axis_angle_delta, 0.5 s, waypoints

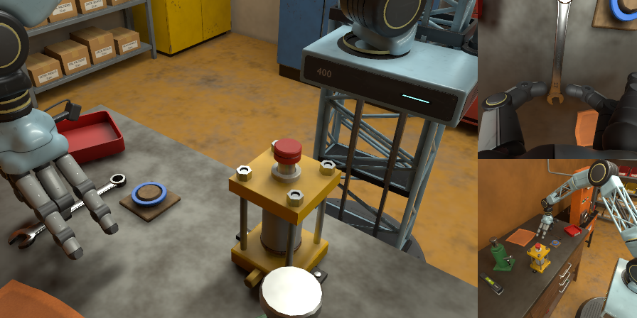R 785 -212 928, 1 5 -100, 1 100 5, 31, tips 0 -30 160, 30 124 157, 0 24 160, -30 124 157. Base. Camera 1010 342 1398, -65 -49 -58, -61 79 0

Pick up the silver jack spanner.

position: -4.3 0.0 3.4; rotation: 0.55 0.83 -0.12 0.2; gripper: 2.9; thumb: 0.0 0.3 -0.2; index: 0.0 0.0 0.0; middle: 0.0 -0.1 0.0; ring: 0.0 0.0 0.0
base: 0.0 0.0 0.0
